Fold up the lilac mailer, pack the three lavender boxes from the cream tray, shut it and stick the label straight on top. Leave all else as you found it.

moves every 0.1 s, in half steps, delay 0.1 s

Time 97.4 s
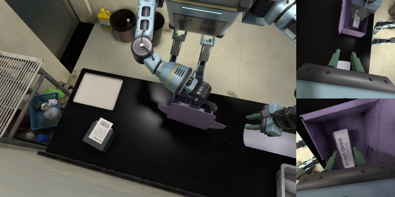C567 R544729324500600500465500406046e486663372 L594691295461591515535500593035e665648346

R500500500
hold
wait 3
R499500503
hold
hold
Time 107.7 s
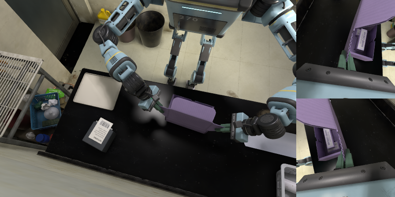C567 R506706316553576464448497415002e439672401 L566706294436576512521503598002e655660342

R512502510499558498500e523566517 L501502515499442503500e546470523
R510502506499556498500e526552507 L499502512501446502500
R512502505498552496500 L498502513501448502500
R512502505497550499500 L496502513501450502500e510516511
R513502504499550498500 L496502513501450502500e500544509
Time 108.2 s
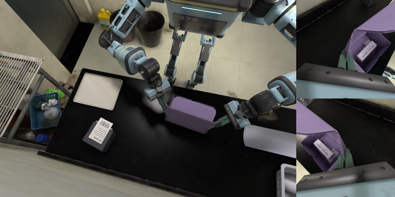C567 R509706319528574439412496454002e443686406 L566706298437574476468504595002e667655348

R515502503498556496500 L491504514501446502500e487562505
R517502502496562497500 L489504513501440502500e471562497
R521502498496566497500 L485504510502432504500e451556485
R523504497495568496500 L482504509502428504500e431550475
R523504497491562496500 L481506512498434505500e426546475
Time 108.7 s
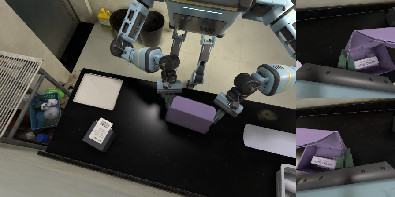C567 R513707319492572431400497508002e458693398 L563706301457572445422502563002e663669349

R522506500486552498500 L484506513493446508500
R519510506477532503500 L492510515483468511500
R515514512469510510500 L498514517474488511500
R513516516464500512500 L503518519468500512500
R511518517462496513500 L503520519464502512500
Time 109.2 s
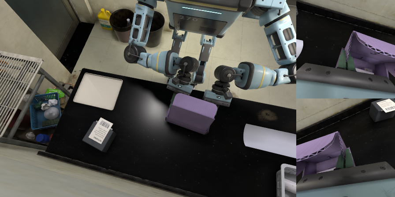C567 R517708321463559428412502547002e473699395 L561708305477559422403497526002e651680348

R510520515463496515500 L502522517464502512500e515534528
R509522513464498514500e494514519 L501522515465502511500e509530527
R510522511464498514500e497512515 L500522513465502511500e507532526
R509522509464498514500e501514515 L501522511467502510500
R508518507476498510500e503512510 L498516510477502508500
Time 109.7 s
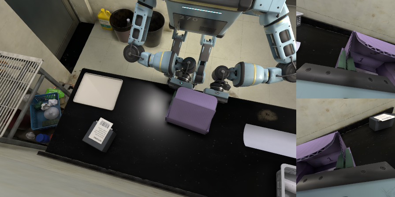C567 R518713324457526413411506545002e471703400 L563712309472525407404493528002e655689356

R506510503489496506500
hold
R504504500501498502500
L496504500
L496504500502502499530
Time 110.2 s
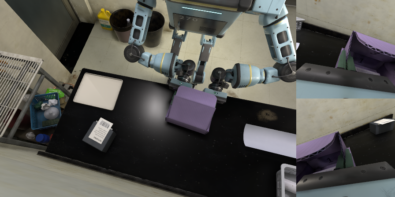C567 R518714325457514411411507544002e471705402 L563714310471513405404492528002e655693358

hold
hold
hold
L503502501
L510498524
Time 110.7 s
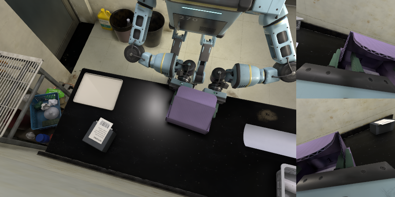C567 R519715325457513411410507544002e471705402 L562714310470514406405492529032e655693358

L519492558
L533492566502502499500
L547494552505506497500e555476523
L566498510507512496500e583440520
L582506466512518496500e601408524
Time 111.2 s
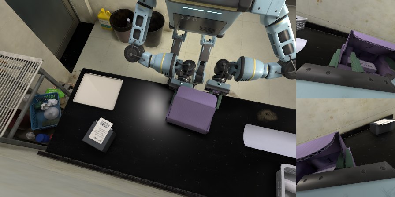C567 R519715325457513411410507544002e471705402 L570713322468516407405493531032e663692363

L565512439525520496500e583402515
L532508427537518494500
L508504428545516492540e518428482
L499498442543514491540e503430471
L493494456538514491540e492440468
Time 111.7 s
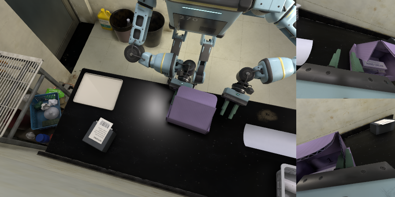C567 R519715325457513411410506544002e471705402 L582714307455541420411488544036e680669364

L490494464535514489527e486452469
L490494467535514489500e482456469
L489486474530518484500
L493476486523528475500
L496470497516538467500
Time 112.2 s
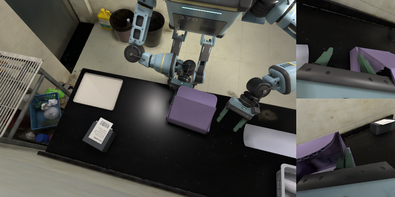C567 R519715325457513411410506544002e471705402 L580712297452568444416483552078e676655356

L496468502517542464500
L493460508520552456500
L489450517521562449500
L474442536515574451500
L456444554508584460500e428454461
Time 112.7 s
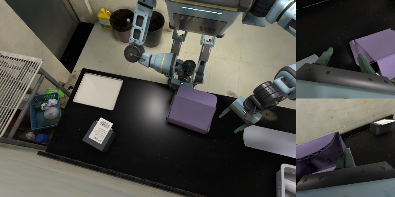C567 R519715325457513411410506544002e471705402 L578701298465591476443499582078e666641347

L442452566507588467500e420458463
L431462570512586471500e406464463
L421480564528572472500
L414500556544554468500
L417520548547540469500e338514474
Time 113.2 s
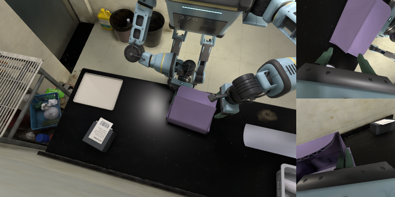C567 R519715325457513411410506544002e471704402 L562690315490599508515494599078e641631336

L427530538541530474500e353522491
L452538525526518484500e402530499
R502502499502500499530 L479546511511508494500e458524502
L498536501e490520498
L501516497e500506500
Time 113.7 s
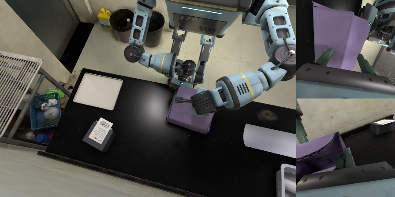C567 R519715325457514411410506544009e471705402 L547698324515592537534460585078e609637333

Le502504499
hold
R508498520
R523490553e513522525
R522492572502498499500e511540551
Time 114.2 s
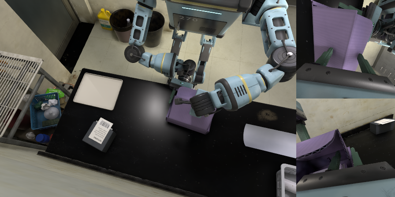C567 R520715327457514411410506544032e471705402 L547700324514592537534460585078e609639333

R503492571504494498500e493544569 L500500500498500501497
R462500552507488496500e447522571 L501506502492500502497
R419506527511480494500e394484565 L502512508484500504500
R410510493522478486500e390466553 L504518512479500507500
R431508459535482477500e432474538 L503518510480500508500
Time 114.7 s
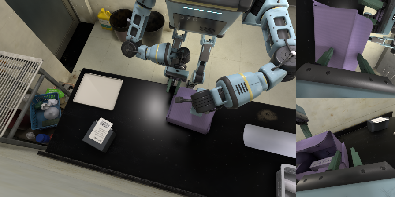C567 R515714342467520408407507535032e461711418 L547701324513594531534466588075e612637333

R451506442543484471468e471488518 L504514507484500508500
R469504442550486470500e492488489 L503508505491500505500
R482504448552488470500
R493500452555488471500 L500502500
R511500460564490471500
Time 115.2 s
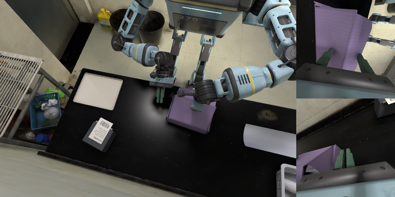C567 R502715329490561422406519527000e452705419 L547704326508598519536479591075e618636333

R531496473576490472500 L500502500500500500500
R544502481573490480500
R550514483561494491500
R543524487543498500500
R526528493522500502500
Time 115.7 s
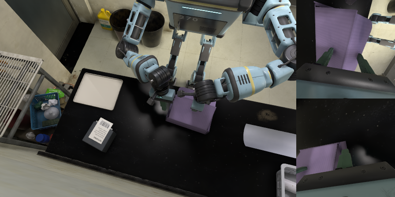C567 R509716321510595471408520533000e464694395 L547704326508598519536479591075e618636333

R510530497508500503500
R502530499
R502520499
R500520500
hold
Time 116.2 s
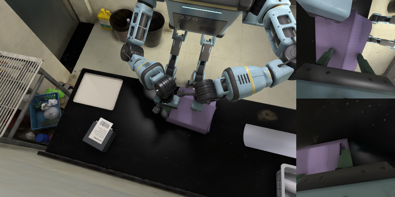C567 R513721320509598481408515535000e469692391 L547704326508598519536479591075e617636333

R500520500
hold
L501504497496500502497
L502506499490498503500
L502508499485498506491
L500508496480500508500
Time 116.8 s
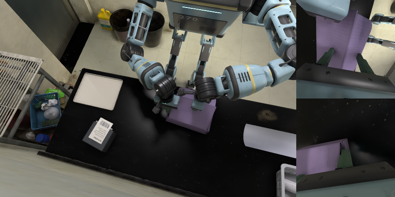C567 R513721320509598481408515535000e469692391 L548704326506599514535485592066e619635333

L499508494476500510491
L497510490472498510500
L497512490470498511500
L497512490468500512500
L497512490466500513490e511484503
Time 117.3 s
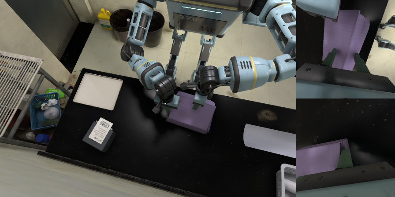C567 R513721320509598481408515535000e469692391 L547706325496599489535512593056e624633333

L498510488465500511500e508490503
L497510486467500510490e507498501
L498512488468500512492e504506500
Re495502503 L499514489468500512500e502508499
L499514489467500510500
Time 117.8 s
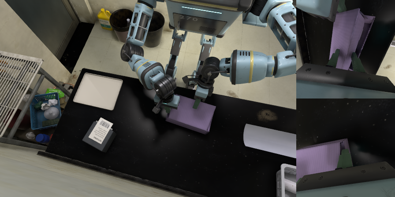C567 R513721320509598481408516535000e469693391 L547709324484590460532543584038e627632334

L497510490473500509500
hold
L498504492496500502497
L498502492497500499509
hold
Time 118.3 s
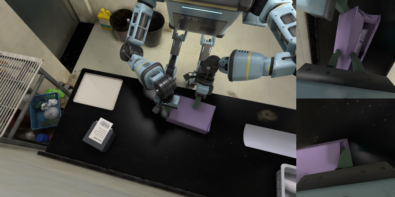C567 R513721320509598481408516535000e469692391 L546709323479582447529557577037e627634333

hold
hold
hold
L500510496495500503500
L502516499488500504503
L503518501488500504500
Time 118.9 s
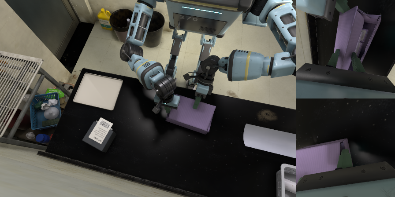C567 R513721320509598481408516535000e469692391 L546710323479581446529559576038e627634333

L503518501492500502500
L504516503504500498500
L503518505515500494504
L503516505522500491500
L504516507524500490522
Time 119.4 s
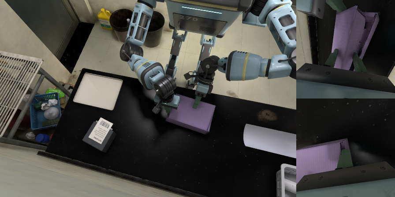C567 R513721320509598481408516535000e469692391 L547713325478580445529560575047e626637333

L506516512532500488500e496486502
L508516516537500485514
L508520520536500486500
L508528519528500490500
L506534515517500493500
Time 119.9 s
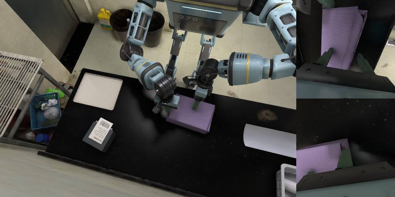C567 R513721320509598481408516535000e469692391 L549717329488594469534533588075e626635333

L505534509
L502532504
L500526500
L500516500
hold
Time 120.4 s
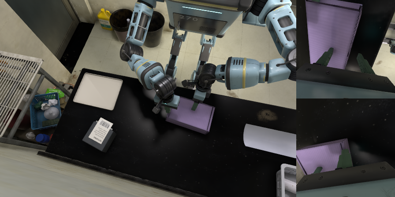C567 R513721320509598481408516535000e469692391 L550724331490596475535527590075e625639333

hold
R498484501 L505486497
R491452500501500502535 L511462492504500500460
R477438499496494509500e479464486 L521450480510500506500
R458452502494488519500e459452490 L532454470515502512500
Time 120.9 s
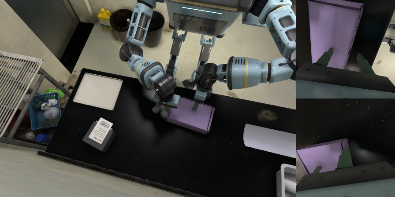C567 R512716319509598482407515535000e468690390 L551720330490597476535526590074e627637333

R442470501491476534500e453454496 L543454453523504517500
R432482499488466547500e455462501 L553454441526504520500
R423484500485462553500e452466512 L558452438528504524500
R412482501483462554500 L558452438528504524500
R408482501485462553500 L556454439528504524500
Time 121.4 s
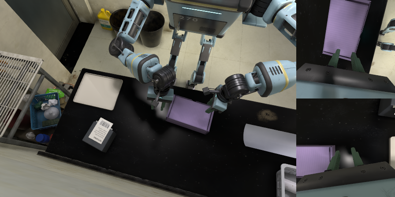C567 R496708320481594471402484511035e457679389 L563707317474597497534512593035e650636339

R407484499486460555500 L552458444527506522500
R409482498486460555500 L532474465516504514500
R410480500485462553500 L510492488
R408482501483462554500
R408482501483462554500 L498500501
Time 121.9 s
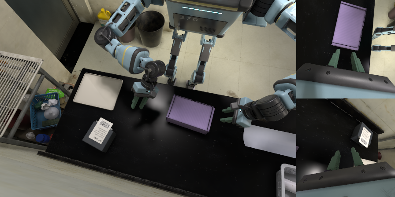C567 R471702320454571447424437483035e440671400 L573699306460590515536500593035e658640342

R408482501485462553500
R409482498485462553500
R409482498483460554500
R414482500485464549500
R447490503491478530500
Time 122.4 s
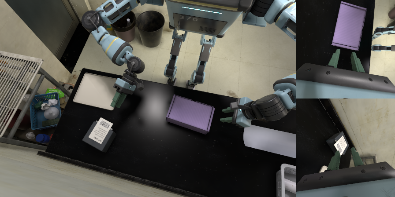C567 R446697320451535420473407475035e424666421 L573699306460590515536500593035e658640342

R485498501497492511500
R501500497
hold
R497506499
R494534492
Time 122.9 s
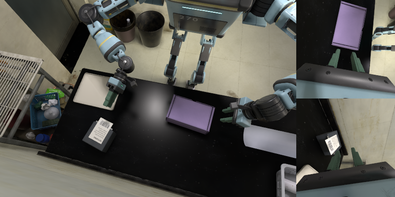C567 R439696320455525414489403477035e421664428 L573699306460591515536500593035e658640342

R492566484499500498500
R492584480e515532481
R487582480e517530480 Le497494499
R488562477
R486542473501500497500
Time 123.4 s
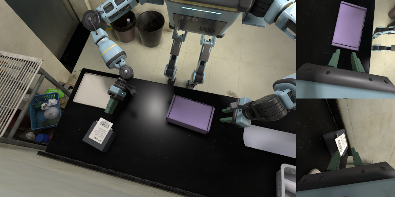C567 R437712316455525414488403477035e424671425 L573699306460591515536500593035e658639342

R484522470
R483510468
R482504466
R483502468
R490500481
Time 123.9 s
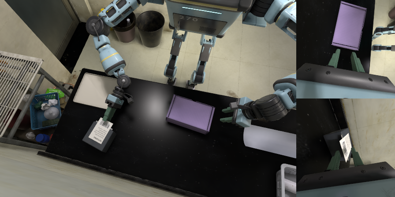C567 R432718308456526414487403477035e428674419 L573699306460591515536500593035e658639342

hold
hold
R500500500500500500465
hold
hold
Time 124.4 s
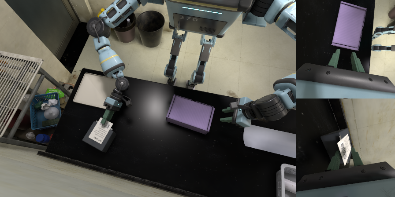C567 R431718305456526414487404477027e429674418 L573699306460591515536500593035e658639342

hold
hold
hold
hold
hold
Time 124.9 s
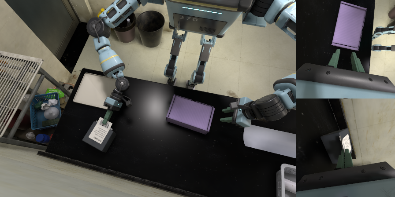C567 R431718305456526414487404477000e429674418 L573699306460591515536500593035e658639342

R502486504501500502500
R504470507
R506456512499500503500e485474510
R508448516
R516446517
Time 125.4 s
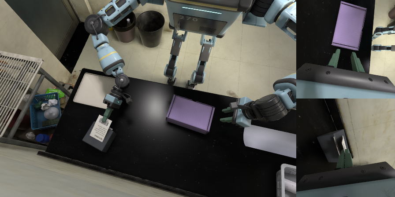C567 R432711307455525414488403477000e427671419 L573699306460591515536500593035e658639342

R527452517502498499500
R536464517503486501500
R544480515501474502500
R564492518503460501500
R586496523503450501500e484480533
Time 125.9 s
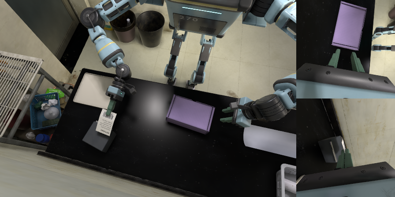C567 R442701312467527409492404475000e423666424 L573699306460591515536500593035e658639342

R597494526503446501500
R601496529504446500500
R602498528504446500500
R602496528503446501500
R601496529503448501500
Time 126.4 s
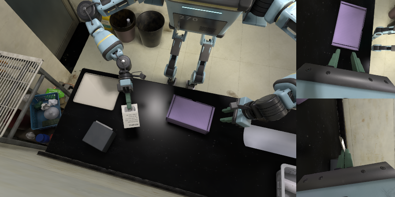C567 R469700319514530406507405471000e420662431 L573699306460591515536500593035e658639342

R601496529504446500500
R602494526504446500500
R599494525503446501500
R589496523503446501500
R577498518505448502500
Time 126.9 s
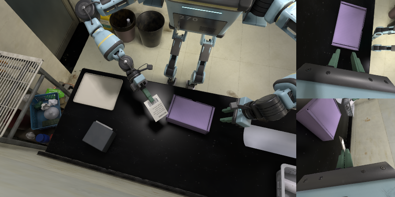C567 R496699326557533425521405475000e420656426 L573699306460591515536500593035e658639342

R574502511505458502500
R573504502503468501500
R575508492500476500500
R577510482500480500500
R576512476500478500500
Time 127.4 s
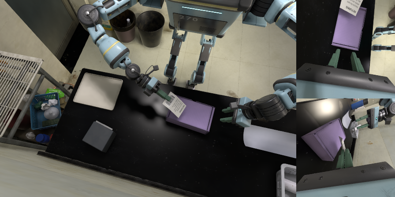C567 R516700327578535448529406481000e427651411 L573699306460591515536500593035e658639342

R572514474500476500500
R572514474500476500500
R568514475500478500500
R542508485500486500500
R513502495
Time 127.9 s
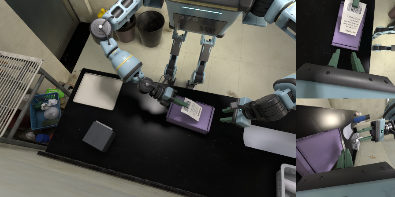C567 R535704320587535466532406488000e441654393 L573699306460591515536500593035e658639342

hold
hold
R500514500500502500500
R501526502
R497530504
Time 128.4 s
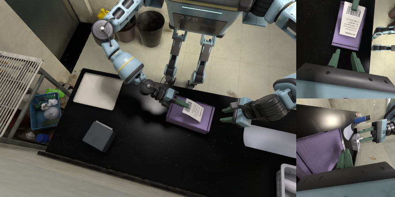C567 R536706320587535466532406487000e443655392 L573699306460591515536500593035e658639342

R490528503
R487528505
R488528506
R491530505
R492528502
